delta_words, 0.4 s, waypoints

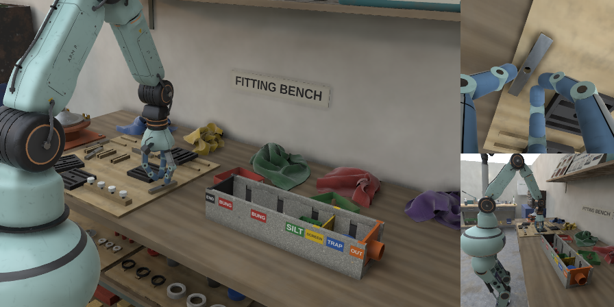R -196 568 1226, 0 100 0, -73 0 68, 20, tips 0 -34 147, 9 5 147, -9 5 147. Base. Camera 616, 1 37 93, 100 -2 0

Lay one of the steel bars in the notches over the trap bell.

R right 1 down 24 tipaway 0 close 1t500500500i500500500m500500500 B500500500
